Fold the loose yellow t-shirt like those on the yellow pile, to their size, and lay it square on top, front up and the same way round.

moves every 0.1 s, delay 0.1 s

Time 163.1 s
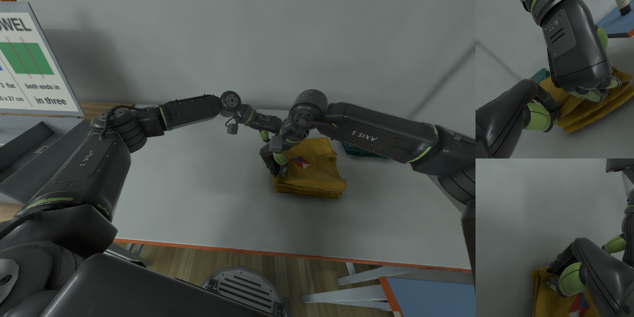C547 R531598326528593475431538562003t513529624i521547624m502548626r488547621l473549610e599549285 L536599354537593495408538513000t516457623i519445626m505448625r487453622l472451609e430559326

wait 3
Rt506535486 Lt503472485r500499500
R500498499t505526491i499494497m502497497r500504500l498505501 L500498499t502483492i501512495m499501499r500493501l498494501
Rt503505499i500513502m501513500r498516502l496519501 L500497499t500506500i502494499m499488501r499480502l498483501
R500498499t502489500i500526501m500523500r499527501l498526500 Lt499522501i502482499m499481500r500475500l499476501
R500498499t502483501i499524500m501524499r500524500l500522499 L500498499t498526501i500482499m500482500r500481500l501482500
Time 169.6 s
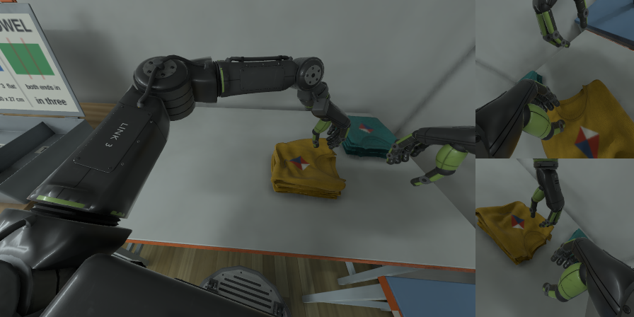C547 R595568305500600500487500599044t515517625i521576625m504577625r488576621l472579609e633548220 L567583339505600500401505509026t515474624i521432625m504432625r488432622l473430610e468533324

R512498497 L510506492
R506498498 L505502495
hold
hold
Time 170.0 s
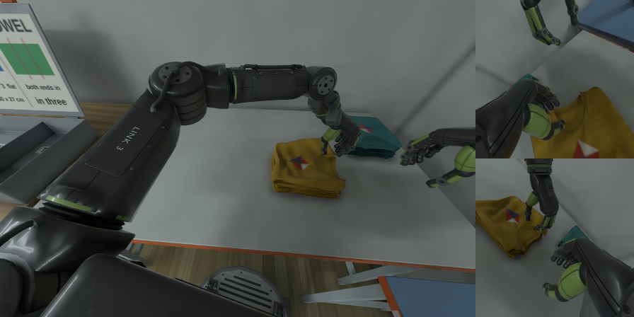C547 R601568304500600500487500599044t515517625i521576625m504577625r488576621l472579609e633548217 L572586336503600499401503510026t515474624i521432625m504432625r488432622l473430610e473535323

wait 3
R498498500 L498499499
hold
L498499500
hold
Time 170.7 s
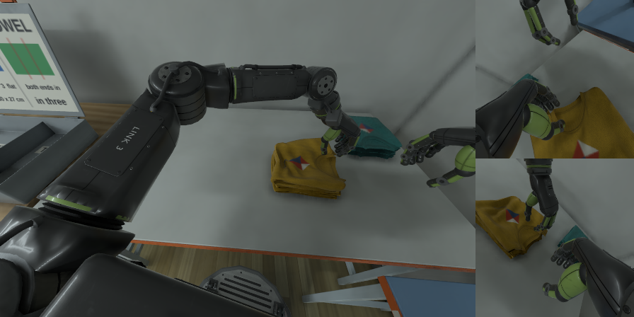C547 R601568304500600500487500599044t515517625i521576625m504577625r488576621l472579609e633548217 L572586336504600500401504510026t515474624i521432625m504432625r488432622l473430610e473534323

hold
L500501499
L501505498500501500500
L502509498
L503511497500501501500
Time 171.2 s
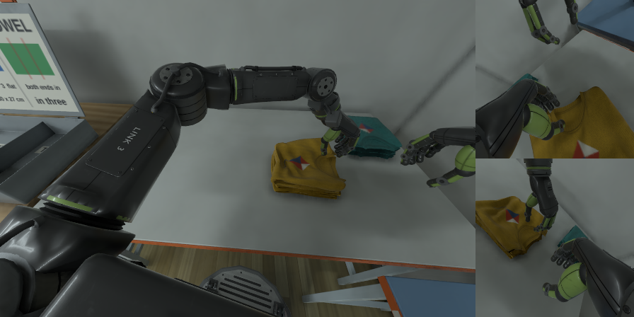C547 R601568304500600500487500599044t515517625i521576625m504577625r488576621l472579609e633548217 L573587336503600499401504510026t515474624i521432625m504432625r488432622l473430610e473535323

L504514497
L503515498501501501500
L501515499e505514501
L500514498500500501500e503516501
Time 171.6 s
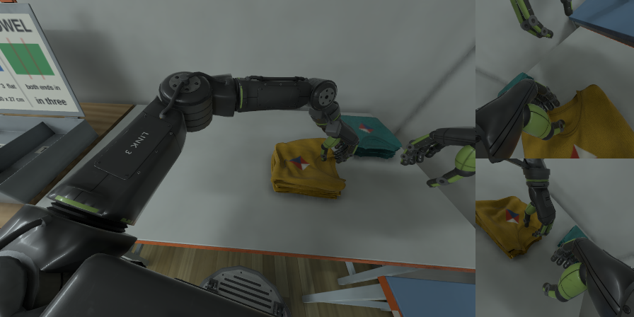C547 R601568304500600500487500599044t515517625i521576625m504577625r488576621l472579609e633548217 L574593335502600500401502512026t515474624i521432625m504432625r488432622l473430610e476539323

L500514499e504516501
L500513499500500501500e504514500
L499510499e503510500
L499508499e502510500
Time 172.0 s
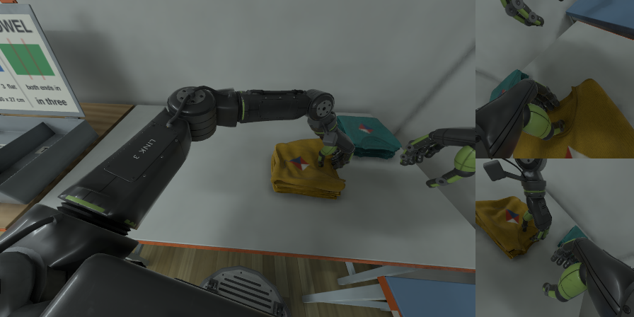C547 R601568304500600500487500599044t515517625i521576625m504577625r488576621l472579609e633548217 L575600334500600500401501512026t515474624i521432625m504432625r488432622l473430610e477546323

hold
R499499500
hold
hold
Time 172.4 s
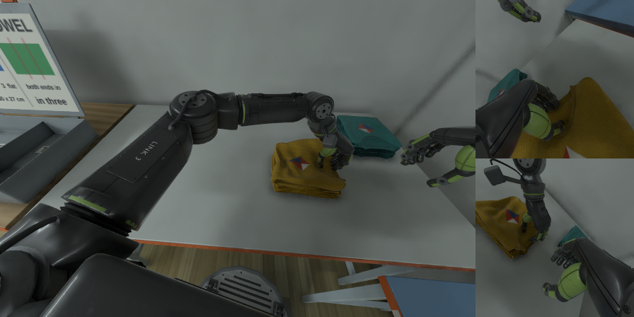C547 R601568304500600500487500599044t515517625i521576625m504577625r488576621l472579609e633548217 L575601335500600500401500512027t515474624i521432625m504432625r488432622l473430610e478547324

Lt500495500i500504500m500505500r500505500l500505500
hold
L498503499500500500500t500495500i500504500m500505500r500505500l500505500
Lt500499500i500505500m500505500r500505500l500506500
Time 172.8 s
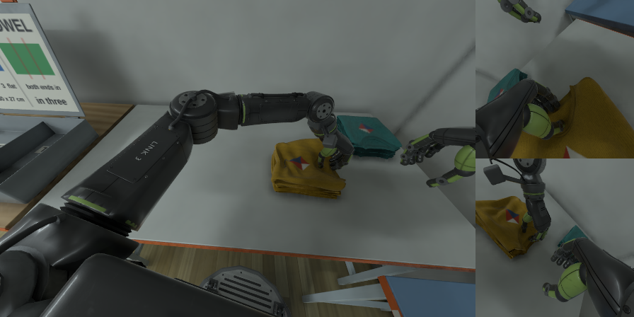C547 R601568304500600500487500599044t515517625i521576625m504577625r488576621l472579609e633548217 L575601335500600500401500512022t515473625i521436625m504436625r488436622l473434610e478547324

Lm500505500r500505500l500506500
Li500505500m500505500r500505500l500506500
Li500505500m500505500r500505500l500506500
Li500505500m500505500r500505500l500506500
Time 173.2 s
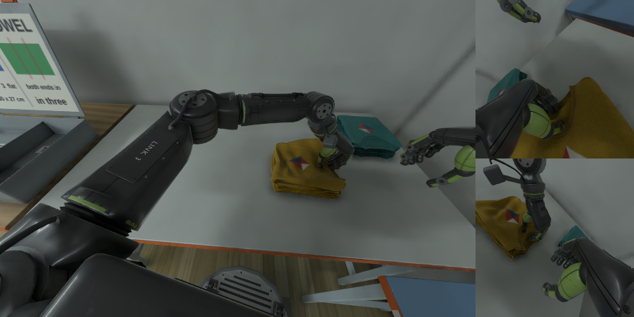C547 R601568304500600500487500599044t515517625i521576625m504577625r488576621l472579609e633548217 L575601335500600500401500512017t515473625i521440625m504442625r488441622l472441610e478547324

Li500505500m500505500r500505500l500506499
Li500506500m500506500r500505500l500506499
Li500506500m500506500r500505500l500506500
Li500506499m500506499r500505500
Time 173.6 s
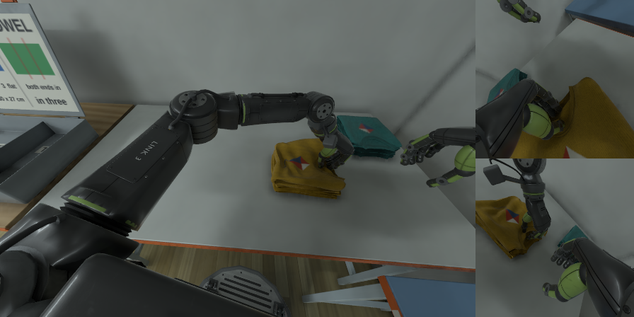C547 R601568304500600500487500599044t515517625i521576625m504577625r488576621l472579609e633548217 L575601335500600500401500512011t515473625i521446626m504448626r488447622l472448609e478547324

Lt500496499m500501499r500505500
Lt501483496i499508497m501503498
Lt503471491i499512495m501506497
Lt504464485i498516492m501508496
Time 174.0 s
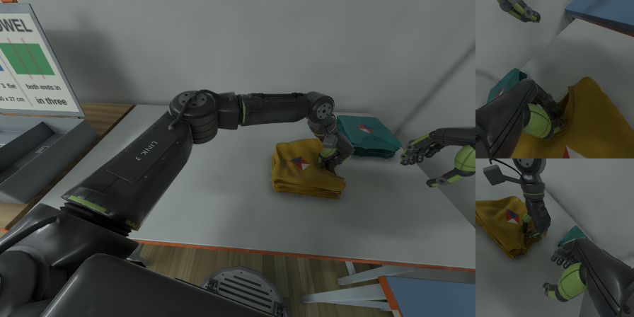C547 R601568304500600500487500599044t515517625i521576625m504577625r488576621l472579609e633548217 L575601335500600500401500512000t515468624i521453624m504452624r488453622l472451610e478547324

Lm500508496
Lt504469486i496516492m500509496
Li497517491
Lt505469486i497518491
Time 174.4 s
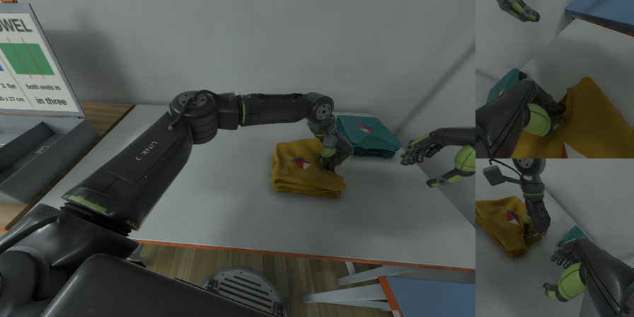C547 R601568304500600500487500599044t515517625i521576625m504577625r488576621l472579609e633548217 L575602334500600500401500512000t514464623i521452625m503454624r488453622l472451610e478547324

Li497519491
hold
Lt505468485
hold
